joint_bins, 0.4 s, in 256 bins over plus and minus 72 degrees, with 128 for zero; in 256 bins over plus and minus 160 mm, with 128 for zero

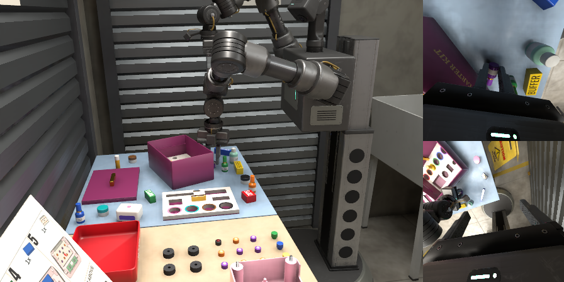R joints 158 -4 -138 97 -25 61 -161, 454 -35 330, 0 0 -100, 0 -100 0, 110. L joints 114 20 -126 120 -56 5 -100, 455 172 27, 3 0 -100, -97 25 -3, 22. Torso joints 624. Base. Camera 500 1444 553, -3 -94 -33, -100 4 -2

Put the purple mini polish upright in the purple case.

128 128 128 128 128 128 128 255 131 129 129 129 127 130 129 32 128 128 128 128
